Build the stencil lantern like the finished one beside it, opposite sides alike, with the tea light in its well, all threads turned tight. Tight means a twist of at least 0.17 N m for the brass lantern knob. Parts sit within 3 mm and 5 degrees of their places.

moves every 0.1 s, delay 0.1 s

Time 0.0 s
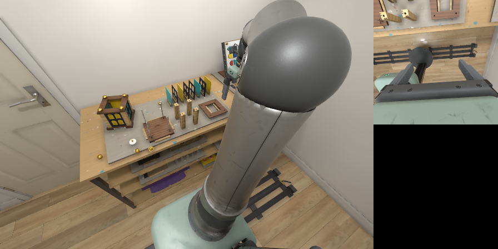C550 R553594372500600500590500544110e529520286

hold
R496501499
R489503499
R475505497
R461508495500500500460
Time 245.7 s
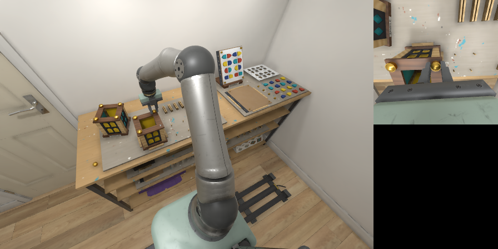C550 R454642394500600500596500527023e504542331

R500501500500556500500
R500501500500556500500
R500501500500556500500
R500501500500556500500
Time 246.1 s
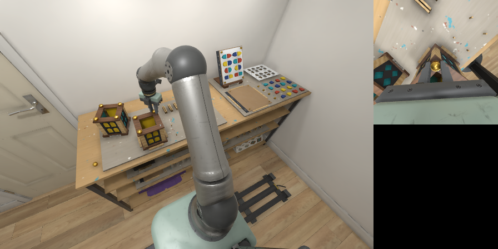C550 R454642394500600500589500454023e499541328

R500501500500556500500
R500501500500556500500e489500495
R500501500500556500500
R500501500500552500500
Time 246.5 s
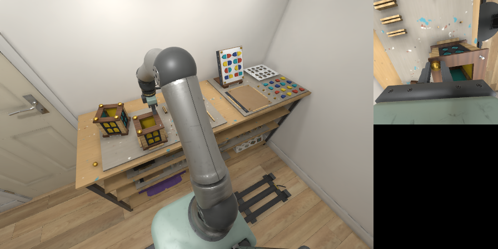C550 R454642394500600500514500401023e492541324

R500500500500532500500
R500500500500511500510
R500500500500502500507
R500500500500496500500
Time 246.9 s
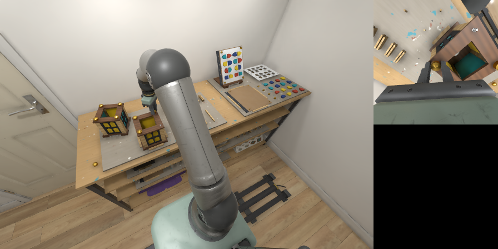C550 R454642394500600500474500403033e490541323

R500500500500477500500
R500500501500456500500
R500500500500447500500
R500500500500445500500
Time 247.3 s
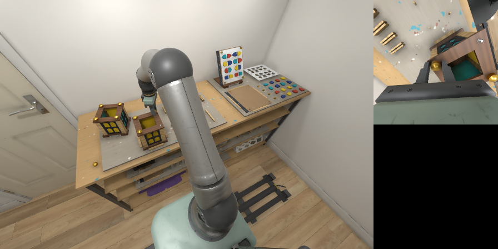C550 R454642394500600500519500402030e494541325

R500500500500445500500
R500500500500445500500e516502510
R500500500500446500500
R500500500500446500500
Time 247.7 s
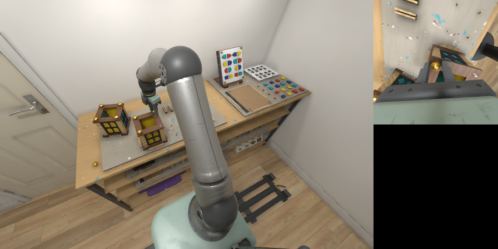C550 R454642394500600501585500448030e500542328

R500501500499445500500
R500501500499445500500
R500500500500445500500
R500499500500445500500
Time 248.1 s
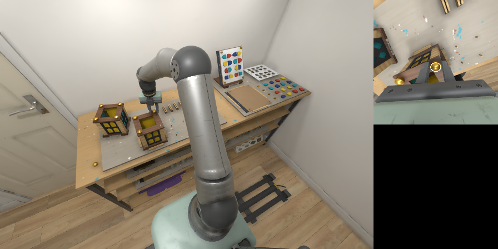C550 R454642394500600500598500518030e504543331

R500500500500446500500
R500501500500446500500e515506510
R500500499500445500500
R500500500500445500500
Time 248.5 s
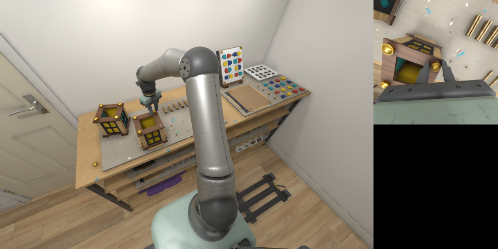C550 R453642394500600500553500585030e510545335

R500500500500446500500
R500500500500446500500
R500500500500445500500e515510511
R500500500500445500500
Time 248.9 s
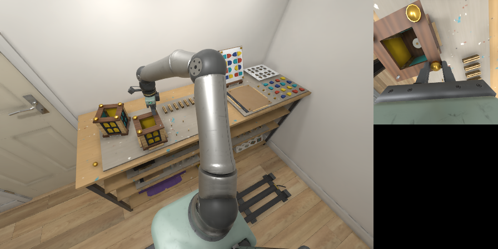C550 R454642394500600500472500596030e515548339

R500501500500446500500
R500500500500446500500
R500500500500445500500
R500500500500445500500e514514511
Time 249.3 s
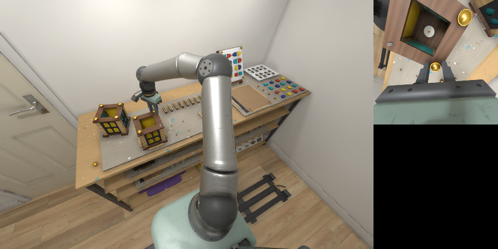C550 R454642394500600500406500534030e523553344

R500500500500446500500
R500501501500449500500
R500500500500468500500
R500500500500489500487
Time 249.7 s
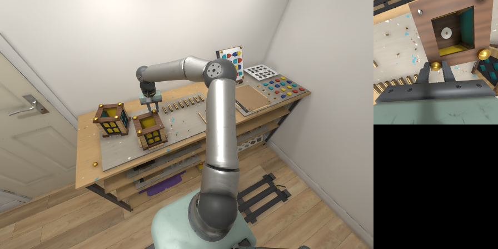C550 R453642394500600500409500459030e527558348

hold
hold
hold
hold
R500500500499501500493
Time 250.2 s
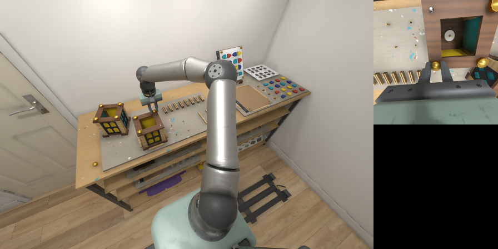C550 R454642394500600500410500456023e527558348

R500500500499500500504
R500500500500500500500
hold
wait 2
R500500500500523500500
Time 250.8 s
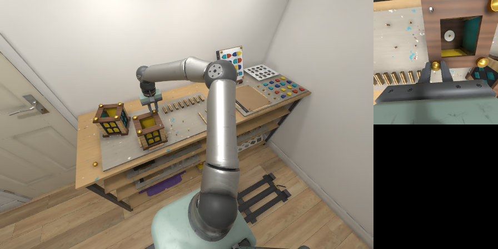C550 R454642394500600500410500456023e527558348

R500501500500546500500
R500501500500554500500e490488491
R500501500500554500500
R500501500500555500500
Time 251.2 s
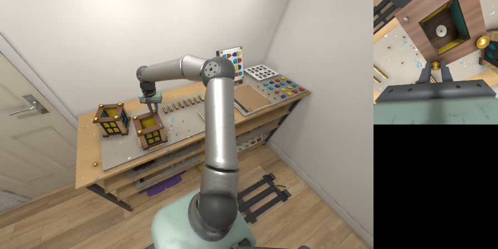C550 R454642394500600500402500520023e523553344

R500501500500555500500
R500501500500554500500
R500501500500554499500e488492492
R499501500500554499500
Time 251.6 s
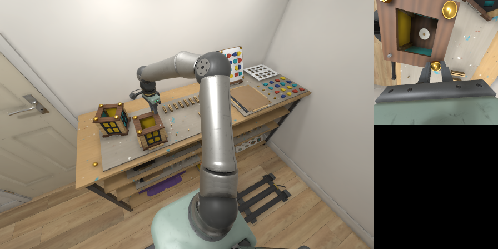C550 R454642394499600500448500586023e517549340

R499501500500555500500
R499501500500555500500
R499501500500554500500
R499501500500554500500
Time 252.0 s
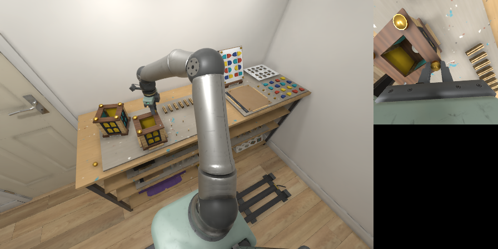C550 R454642394500600500529500596023e511545335

R499501500500554500500
R500501500500554500500e489496493
R500501500500555500500
R500501500500555500500
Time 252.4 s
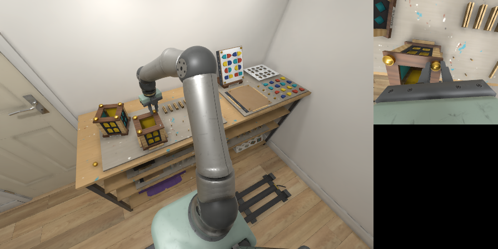C550 R454642394500600500585500553023e507543333

R500501500500554500500
R500501500500554500500
R500501500500554500500
R500501500500555500500
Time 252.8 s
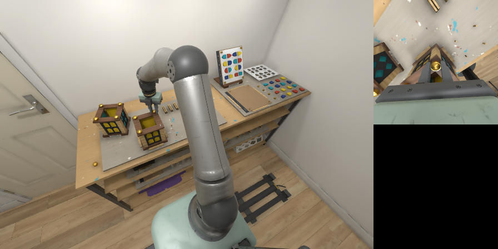C550 R454642394500600500593500463023e499541328

R500501500500555500500e489500495
R500501500500554500500
R500501500500554500500
R500501500500554500500
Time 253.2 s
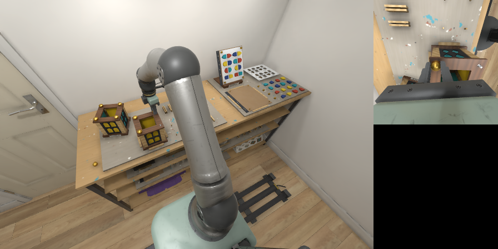C550 R453642394500600500535500406023e494541325

R500501500500551500500
R500501500500532500500
R500500500500511500510
R500500500500501500507
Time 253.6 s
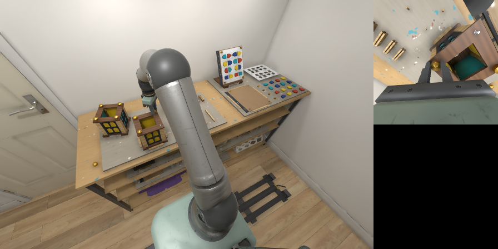C550 R453642394500600500477500403023e490541323

hold
hold
R500500500500496500500
R500500500500477500500
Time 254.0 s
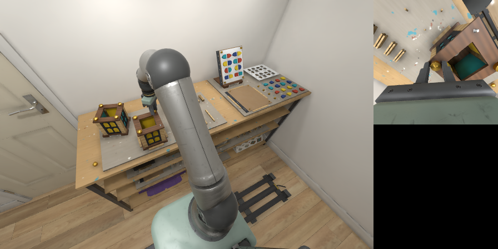C550 R453642394500600500478500403030e490541323

R500500500500456500500
R500500500500446500500e515500509
R500500500500444500500
R501500501500445500500
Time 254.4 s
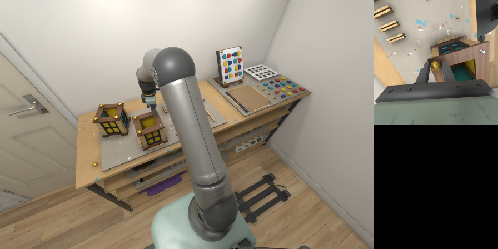C550 R453642394500600501532501405030e494541325

R500500500500445500500
R500500500500445500500
R500501500500444500500
R500501500500444500500
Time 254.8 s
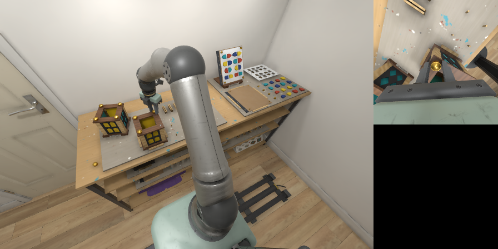C550 R454642394500600500596501471030e501542329

R500500500500445500500e515504510
R500500500500445500500
R500500500500445500500
R500500500500445499500
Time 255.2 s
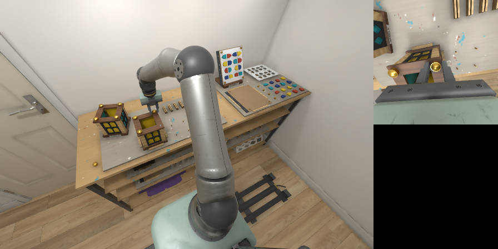C550 R454642394499600500590500543030e506543332

R500500500500444500500
R500500500500445500500e515507511
R500500500500445500500
R500500500500445500500
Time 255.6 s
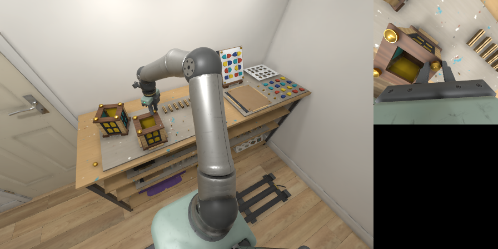C550 R454642394500600500528500596030e512546336

R500500500500444500500
R500500500500444500500
R500501500500445500500
R500500500500445500500e515512511
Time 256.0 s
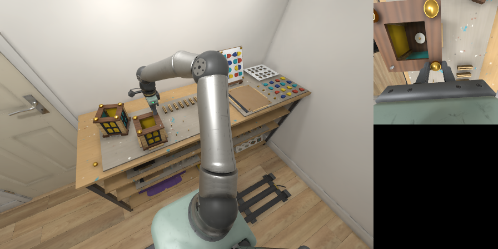C550 R453642394500600500438500578030e519550341

R500500500500445500500
R501500500500445500500
R500500500500444500500
R500501500500444500500
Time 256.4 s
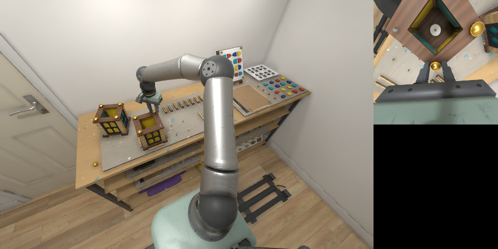C550 R454642394500600500401500516030e524554345

R500501500500449500500e512515510
R500500500500468500500
R500500500500489500487
hold
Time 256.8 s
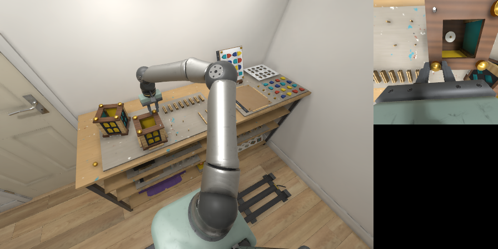C550 R454642394500600500414500449030e528560349

R500500500
hold
R500500500500500500494
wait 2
R500500500500524500500
R500500500500547500500
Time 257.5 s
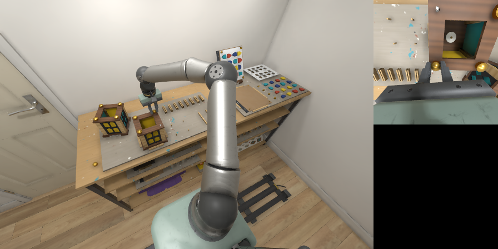C550 R454642394500600500415501447023e528560349

R500500500500555500500
R500500500500555500500
R500500500500555500500e490489491
R500500500500555500500
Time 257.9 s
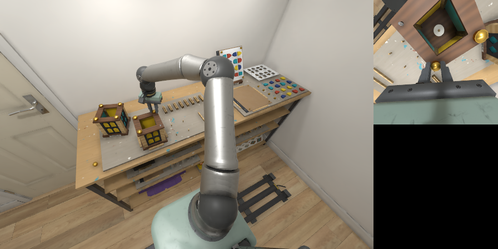C550 R454642394500600500402500522023e523554345

R500500500500556500500
R499500500500556500500
R499500500500555500500
R499500500500555500500
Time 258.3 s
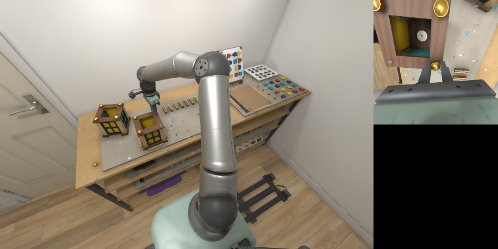C550 R454642394500600500461500592023e516548339

R499500500500555500500e488493492
R499500500500555500500
R499500500500555500500
R499500500500555500500
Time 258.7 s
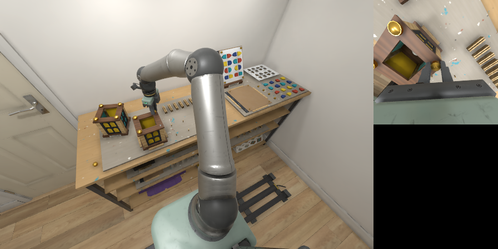C550 R454642394499600500543500590023e510545335

R499500500500555500500
R499500500500555500500
R500500500500555500500e488497493
R500500500500555500500
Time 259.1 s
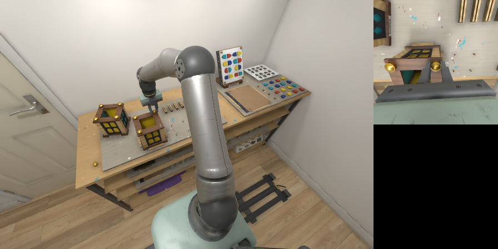C550 R454642394500600500592500538023e505543332

R500500500500556500500
R500500500500556500500
R500500500500555500500
R500500500500555500500
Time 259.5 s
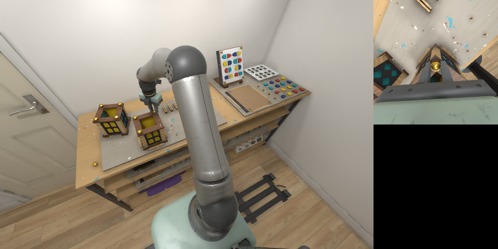C550 R454642394500600501590500456023e499542328

R500500500500555500500e489500495
R500500500500555500500
R500500500500555500500
R500500500500552500500
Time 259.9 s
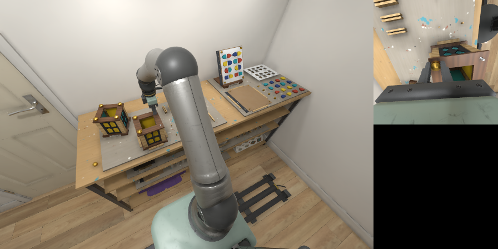C550 R453642394500600501527500404023e494541325

R500500500500532500500
R500500500500511500510
R500500500500502500507
hold
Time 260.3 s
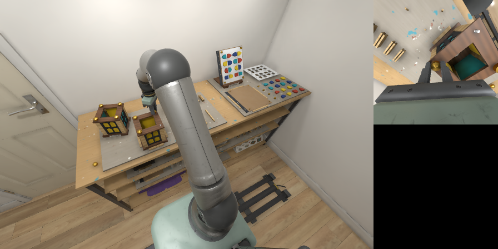C550 R453642394500600500478500403024e490541323

hold
R500500500500495500500
R500500500500476500500
R500500500500455500500
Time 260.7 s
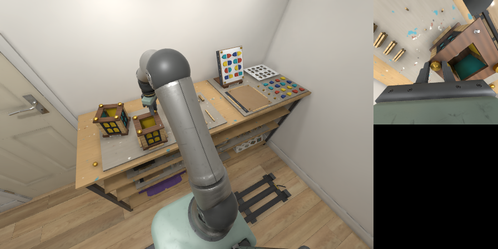C550 R453642394500600500485501401030e491541324

R500500500499446500500
R500500500500444500500
R500500500500444500500e516501509
R500500500500444500500
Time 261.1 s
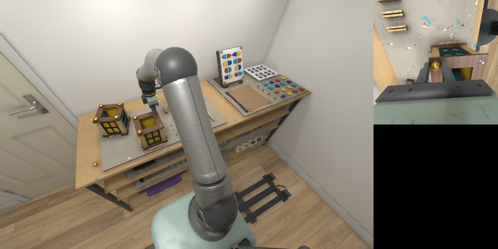C550 R453642394500600501562500421030e497541327

R500501501500444500500
R500501500500444500500
R500500500500444500500
R500500500500444500500
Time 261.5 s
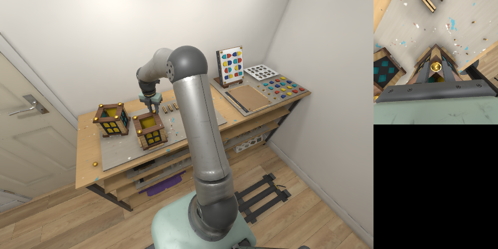C550 R454643394500600501599500484030e502542330

R500500500500444500500
R500500500500444500500e516506511
R500500500500444500500
R501500500500444500500
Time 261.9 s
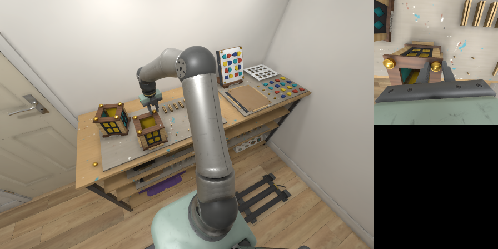C550 R453643394499600500569500572030e510545335

R500500499500444500500
R500500500500444499500
R500500501500444500500
R500500500500444500500e515510512
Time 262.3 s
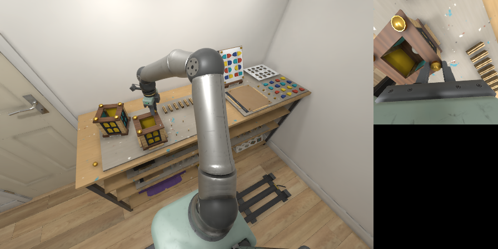C550 R454642394500600500501500600030e514547337

R500500500500444500500
R500500500500444500500
R500500500500444500500
R500501500500445500500
